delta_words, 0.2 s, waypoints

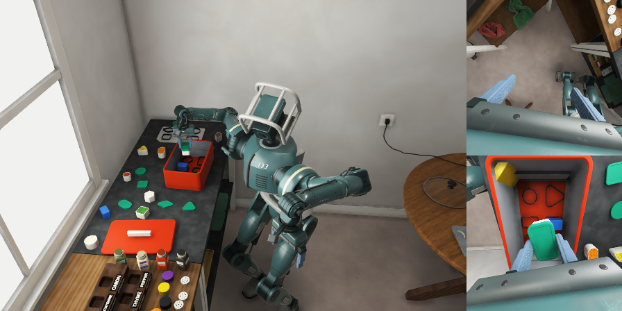R -288 1165 1731, 1 100 -1, -100 1 -5, 45. L 153 983 828, 0 100 0, -57 0 82, 110. Base. Camera 1351, -1 58 81, 100 2 0

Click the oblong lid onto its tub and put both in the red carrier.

R right 0 close 10 L right 0 B500500494
